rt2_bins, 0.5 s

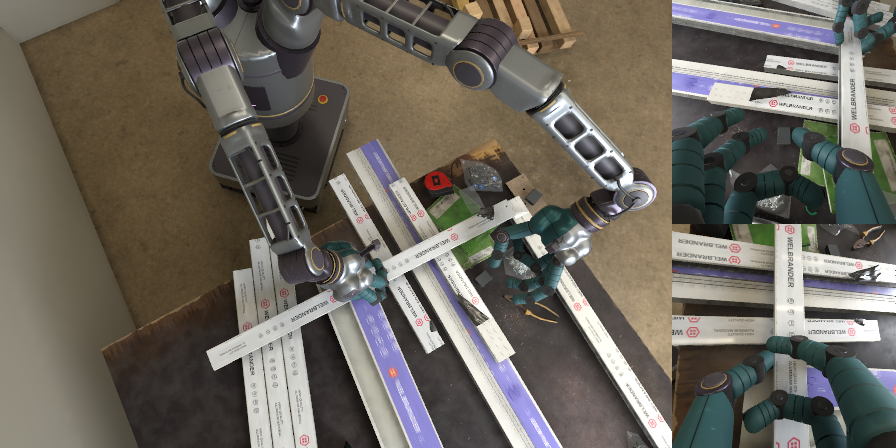R 643 556 77, -19 46 -87, 72 66 20, 52, tips 0 -31 234, 37 -13 213, 0 50 235, -37 -35 156. L 534 909 117, 53 -39 -75, -60 -80 0, 41, tips 0 29 232, 37 -78 235, 0 -41 235, -37 35 156. Camera 809 496 1175, -25 -7 -97, -27 96 0

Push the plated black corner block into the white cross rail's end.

0 128 128 128 128 128 128 208 128 128 128 128 128 128 128 127 128 128 128 128 138 115 107 128 128 128 203 128 128 128 128 128 128 128 128 128 128 128 128
